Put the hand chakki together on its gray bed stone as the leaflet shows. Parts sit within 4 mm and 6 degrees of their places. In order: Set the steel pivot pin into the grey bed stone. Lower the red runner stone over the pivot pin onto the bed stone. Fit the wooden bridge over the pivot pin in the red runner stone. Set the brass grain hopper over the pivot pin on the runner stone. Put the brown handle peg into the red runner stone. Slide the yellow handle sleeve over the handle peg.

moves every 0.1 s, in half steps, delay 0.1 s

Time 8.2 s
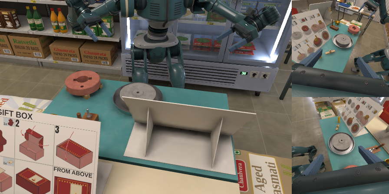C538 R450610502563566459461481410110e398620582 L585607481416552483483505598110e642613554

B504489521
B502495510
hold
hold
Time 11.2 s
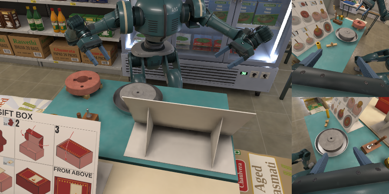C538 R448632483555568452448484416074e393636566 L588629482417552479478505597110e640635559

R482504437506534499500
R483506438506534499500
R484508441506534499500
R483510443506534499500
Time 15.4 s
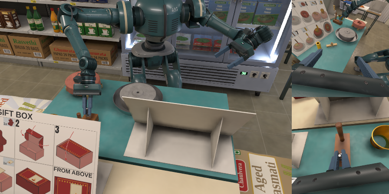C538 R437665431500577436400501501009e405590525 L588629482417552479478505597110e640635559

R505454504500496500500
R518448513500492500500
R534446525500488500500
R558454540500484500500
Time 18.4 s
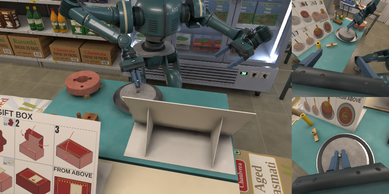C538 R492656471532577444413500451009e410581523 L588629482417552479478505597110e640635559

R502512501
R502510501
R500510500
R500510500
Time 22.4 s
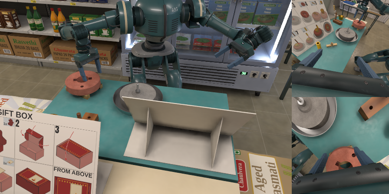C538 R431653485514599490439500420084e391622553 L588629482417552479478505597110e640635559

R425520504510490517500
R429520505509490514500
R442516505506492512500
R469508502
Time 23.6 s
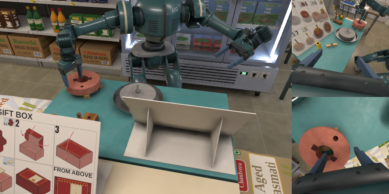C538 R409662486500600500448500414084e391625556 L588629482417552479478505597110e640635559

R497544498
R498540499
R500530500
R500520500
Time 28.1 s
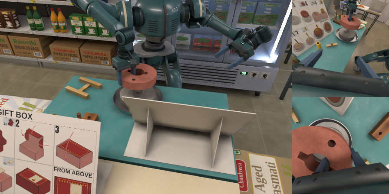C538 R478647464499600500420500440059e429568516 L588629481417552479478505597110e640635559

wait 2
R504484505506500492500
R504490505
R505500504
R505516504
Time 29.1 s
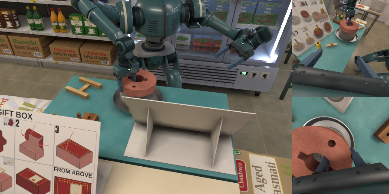C538 R478658465500600501420501440059e430571513 L588629481417552479478505597110e640635559

R504520505e498518489
R504510505e499516492
R502502504e496514495
R502500504e494514495
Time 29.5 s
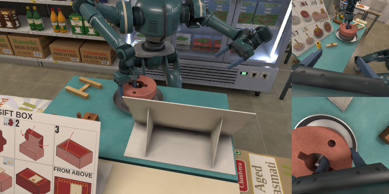C538 R479665465500600502420501440059e431574510 L588629481417552479478505597110e640635559

R502498504e494512495
R504496505e492512497
R504496505e492514497
R502496504e497510498
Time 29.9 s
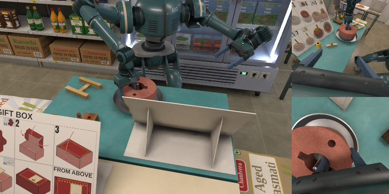C538 R479668465501600503420502439059e431575509 L588629482417552479478505597110e640635559

R500496503e500506497
Re500506497
Re498506496
Re497508498
Re497508498
Re500506497
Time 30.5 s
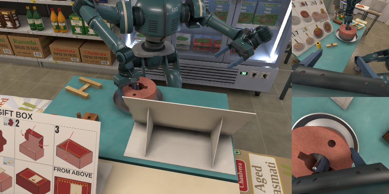C538 R479668465501600503421503439059e431576509 L588629482417552479478505597110e640635559

Re500506497
Re500506497
R500486500506500492500
hold
R502486501
hold
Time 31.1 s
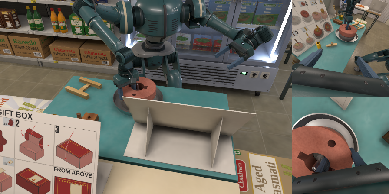C538 R479668465502600503421504439059e431576510 L588629482417552479478505597110e640635559

R502484501
R500484503506500492500
hold
hold
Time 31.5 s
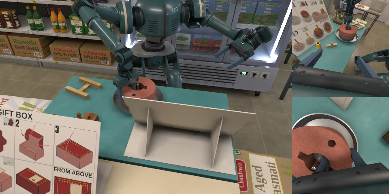C538 R478668464502600504421504439059e430576510 L588629481417552479478505597110e640635559

hold
R503498502499500502510
R503498502499500502508
hold
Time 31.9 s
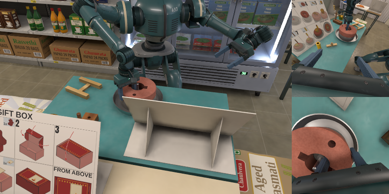C538 R479667464500600501421501439066e431575509 L588629482417552479478505597110e640635559

hold
L498500499500500500460
R499496504499502502500 L488510493501498498460
R501484506498502503500 L472522484502496497460
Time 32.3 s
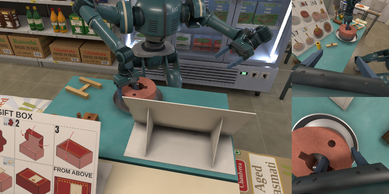C538 R479667465502600503421503439067e431576509 L588629482418552479478505597101e640635559

R500466503 L455536474502492494460
R499448502497502500500 L443546466503488492460
R494440498492508494500 L434554461505486489463
R486442495485516489500 L429560458507484488500
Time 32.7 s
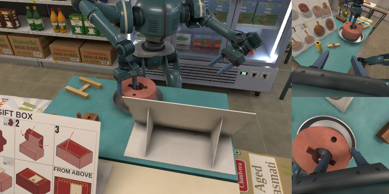C538 R479658465501600500419501441067e430572512 L577638475422557475471503596065e637638556

R469454487479520487500 L426562456507484488500
R455468484478522486500e438506547 L428560457507484488500
R446484483477522488500 L429558458507484488500
R444496481475522489500 L431558459505484489500
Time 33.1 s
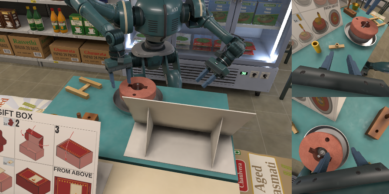C538 R471649462510598483411501454067e419570522 L561652465431566469460501592042e629641548

R445504480475524489500 L442550465506486492500
R444508481474524491500 L453540470505490494500
R446512483473522493500 L463532476502492494500
R446514483473522493500e456538540 L469526482502494497500
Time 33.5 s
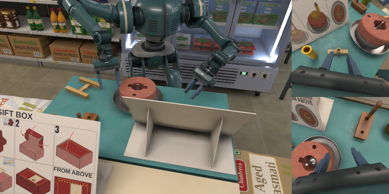C538 R459650458512592463404500471067e408574532 L549662458438571467453500588042e619643540

R444516481475522494500e460546535 L483514490501496498500
R444518481474522495500e461554533 L495504496
R449516485477518498500 L500500500
R455514487481516499500
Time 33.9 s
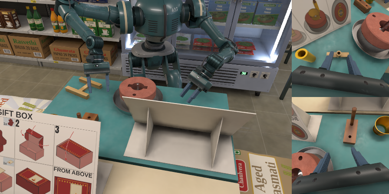C538 R447654454508582444401501487067e398584540 L546665456440572465450500587042e615643538

R459514488483514500500
R463514490484512501500
R476510492490508500500
hold
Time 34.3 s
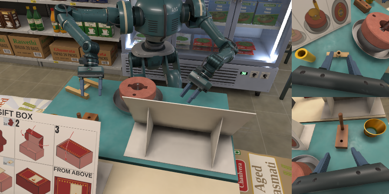C538 R438657451502575434400500497067e393596545 L546665456440572465450500587042e615643538

hold
hold
R499500502 L500506497
L500516493
L494524491
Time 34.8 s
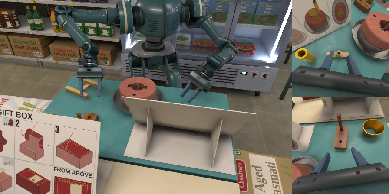C538 R437657451502574433400500497067e392597546 L546666456440572465450500587042e615643538

L485530489
L483530490
L483528490
L486522492
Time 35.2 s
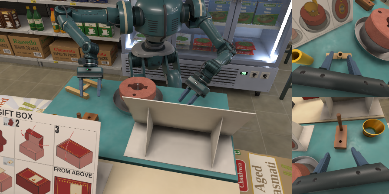C538 R437657451502574433400500497067e392597546 L543672453440572466450500587042e612645537

L492514494
L497506498
hold
L500500500
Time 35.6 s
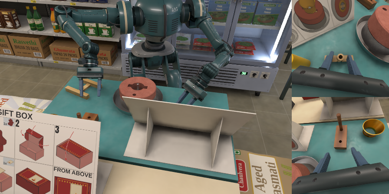C538 R437657451502574433400500497067e392597546 L541675452440572466450500587042e610646536

L500500500500500500460
L500500500500500500460
L500500500500500500462
hold
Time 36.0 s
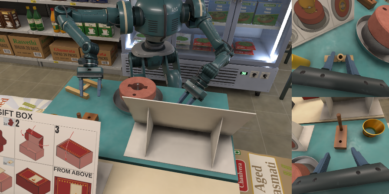C538 R437657451502574433400500497067e392597546 L541675452440572465450500587029e610646536

hold
hold
hold
hold
L500488500
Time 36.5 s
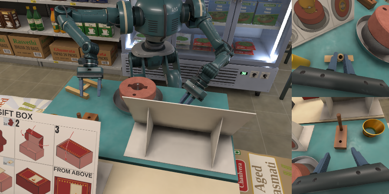C538 R437657451502574433400500497067e392597546 L541675452440572465450500587019e610646536

L497474500500498500500
L494456501500492500500
L490444503500488500500
L477430508500484500500
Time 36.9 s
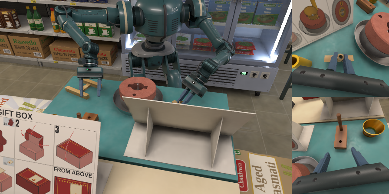C538 R437657451502574433400500497067e392597546 L540668452441572463447500585019e610644535

L461424513500482500500
L446426520500480500500e479478477
L435432524500476500500e469480475
L427440528500474500500e459480472
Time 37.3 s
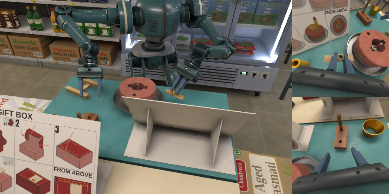C538 R437657451502574433400500497067e392597546 L531652456447572455435500576019e609639532

L423448530500476500500
L420456531502476501500
L419462532502474501500
L418468534500476500500
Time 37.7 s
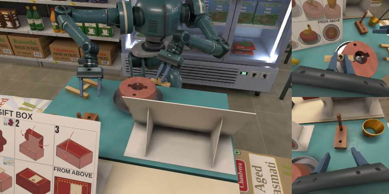C538 R437657451502574433400500497067e392598546 L514641462457572446422500562019e598634525

L419476532500478500500
L427490528500480500500
L439504525500484500500
L454520518500488500500e460494498
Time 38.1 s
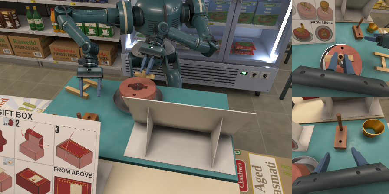C538 R437657451502574433400500497067e392597546 L497637469467572439413500548019e582630521

L468532514499490502500e477492498
L482534507499492502500e490500500
L493528502500494500500
L499516502
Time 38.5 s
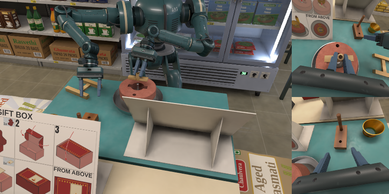C538 R437657451502574433400500497067e392597546 L491644471471572437409500542019e576629521

hold
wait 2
L501502498
L500506497
L497510498502500501500
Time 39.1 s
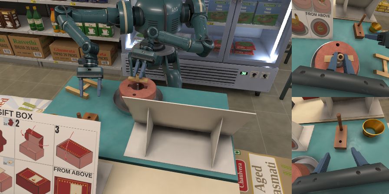C538 R437657451502574433400500497067e392597546 L491645471472572436409500541019e575630521

L496510499
L500510500
L500510500
L500510500
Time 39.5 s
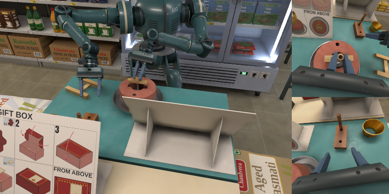C538 R437657451502574433400500497067e392597546 L490648471471572437409499541019e575631521

L500510500501498498500
L500510500
L500512500500500500500
L500512500
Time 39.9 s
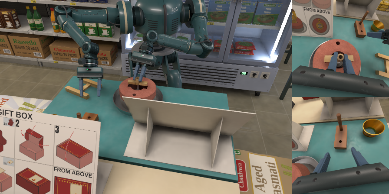C538 R437657451502574433400500497067e392597546 L490650471472573437408500540019e575632521

L500510500
L500510500
L500510500
L500510500
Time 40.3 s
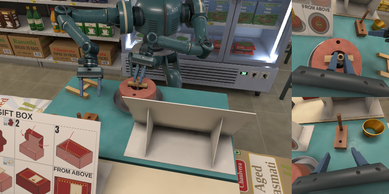C538 R437657451502574433400500497067e392597546 L490652471472572437409500540019e575633522

L500510500
L500510500
L502510501
L502512501
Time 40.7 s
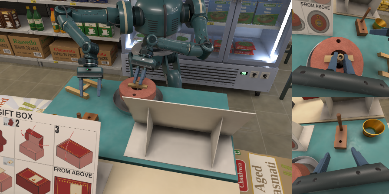C538 R437657451502574433400500497067e392597546 L490655471472572437408500540019e576634522

L499512502
L499510502
L499510502
L499510502
